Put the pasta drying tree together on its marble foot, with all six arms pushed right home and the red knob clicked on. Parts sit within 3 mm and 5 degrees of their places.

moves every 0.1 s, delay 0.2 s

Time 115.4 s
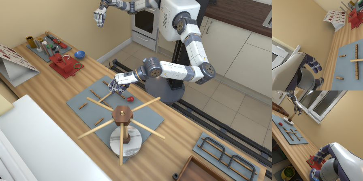C552 R434660540483587453480450416020t515529624i524564626m506564625r490540566l479539560e493671636 L477659375463590477593534485019t515470624i524436626m507436625r490460566l479461559e589653400

L478534527501518492500
L479533527501517491500
L479533528502517491500
L479534528502517491500
L480535527501517492500
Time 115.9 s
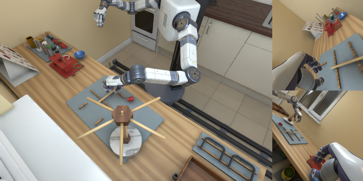C552 R434660540483587453480450416020t515529624i524564626m506564625r490540566l479539560e493670636 L467674388472595488589521460019t515470624i524436626m507436625r490460566l479461559e574660402

L482534524501516492500
L485531520501513493500
L490525512501510495500
L495517506500506497500
hold
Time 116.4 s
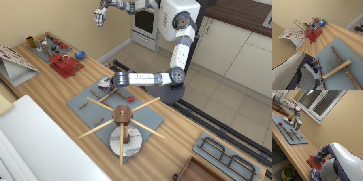C552 R434661540483587453480450416020t515529624i524564626m506564625r490540566l479539560e493670636 L458692401484599497576510436019t515470624i524436626m507436625r490460566l479461559e556666409

hold
L500500499
hold
hold
hold
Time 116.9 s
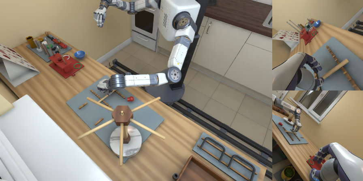C552 R434660540483587453480450416020t515529624i524564626m506564625r490540566l479539560e493671636 L456697403487599498573508432019t515470624i524436626m507436625r490460566l479461559e553667410

L500507499
L499515499
L498519499
L498517500
L499510500
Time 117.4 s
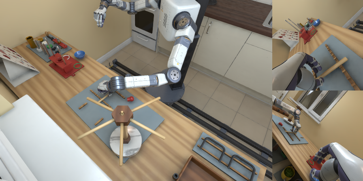C552 R434660540483587453480450416020t515529624i524564626m506564625r490540566l479539560e493671636 L456701403487599498573508432019t515470624i524436626m507436625r490460566l479461559e553668411

hold
hold
L500500500t500495500i500506500m500505500
hold
Lt500495500i500507500m500505500
Lt500495500i500507500m500506500
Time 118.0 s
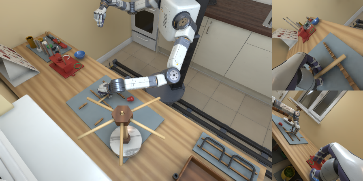C552 R434660540483587453480450416020t515529624i524564626m506564625r490540566l479539560e493671636 L456704402487599498573508432012t515467625i524440626m507440625r490460566l479461559e553669412

Lt500500499i500502500
Lt500496499i499504499m500501499
Lt501491497i499505498m499502498r500500498l500500498
Lt501490497i499505498r500500497
L500500500t501490497i499506497m499504498l501500497
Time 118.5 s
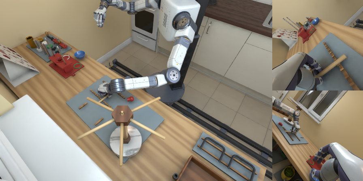C552 R434661540483587453480450416020t515529624i524564626m506564625r490540566l479539560e493671636 L456704403487599498573508432009t515466625i524443626m507442626r490460566l479461559e553669412

Lr500500497
Lr500500497l501499498
Ll500500498
Lr500500497l500500498
hold
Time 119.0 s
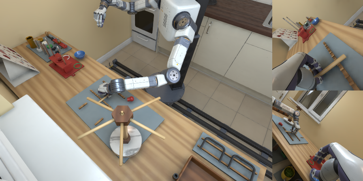C552 R434660540483587453480450416020t515529624i524564626m506564625r490540566l479539560e493671636 L456704402487599498573508432008t515465624i524443626m506442625r490460561l479460555e553669412

Lr500499497l500499498
hold
hold
Lr499499499l500499499
hold
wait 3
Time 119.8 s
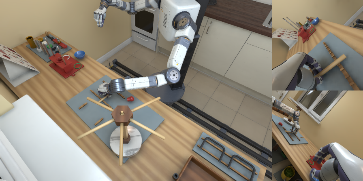C552 R434660540483587453480450416020t515529624i524564626m506564625r490540566l479539560e493671636 L456704403487599498573508432008t515465624i524443626m506442625r490458557l478458552e553669412

hold
hold
L500490500
L501480499501500501500
L504472496501497504500
L510470493502493507500
